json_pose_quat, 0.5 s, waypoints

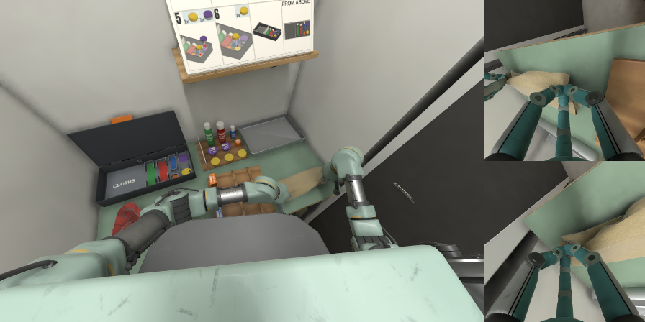R 444 -442 844, 22 -22 -95, 71 70 0, 0, tips 0 -4 147, 7 3 149, -8 6 149. L 383 -223 829, 23 -52 -82, -49 66 -56, 0, tips 0 7 148, 4 -3 148, -6 -5 149. Base. Head -5 55. Camera 97 -9 1531, 57 -5 -82, -9 -100 0
{"right": {"position": [0.444, -0.442, 0.844], "rotation": [0.144, 0.382, 0.911, -0.061], "gripper": 0.000, "thumb": [0.000, -0.004, 0.147], "index": [0.007, 0.003, 0.149], "middle": [-0.008, 0.006, 0.149]}, "left": {"position": [0.383, -0.223, 0.829], "rotation": [0.036, -0.283, 0.911, -0.297], "gripper": 0.000, "thumb": [0.000, 0.007, 0.148], "index": [0.004, -0.003, 0.148], "middle": [-0.006, -0.005, 0.149]}, "base": [0.000, 0.000, 0.000], "head": [-0.087, 0.959]}

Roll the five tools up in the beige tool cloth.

{"right": {"position": [0.433, -0.446, 0.838], "gripper": 0.034, "thumb": [0.000, 0.019, 0.132], "index": [-0.024, -0.014, 0.123], "middle": [0.024, -0.014, 0.123]}, "left": {"rotation": [0.039, -0.281, 0.912, -0.297], "gripper": 0.036, "thumb": [0.000, -0.018, 0.131], "index": [-0.027, 0.015, 0.122], "middle": [0.025, 0.014, 0.123]}, "base": [0.000, 0.000, 0.001]}
